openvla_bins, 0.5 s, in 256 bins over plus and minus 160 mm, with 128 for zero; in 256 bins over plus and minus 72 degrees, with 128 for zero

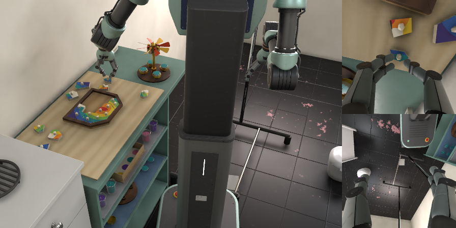R 414 -162 1768, -1 78 63, -100 -7 7, 126, tips 0 -75 146, 12 74 147, -12 74 147. L -320 -201 1992, -1 77 63, -98 -12 13, 19, tips 0 19 145, 12 -18 146, -12 -17 147. Base. Camera 1955, 1 -78 -63

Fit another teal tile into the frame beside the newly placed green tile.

128 128 128 128 128 128 255 128 128 128 128 128 128 128 128 128 128 134 133 128 128 128 39 128 128 128 128 128 128 128 128 128 128 128 128
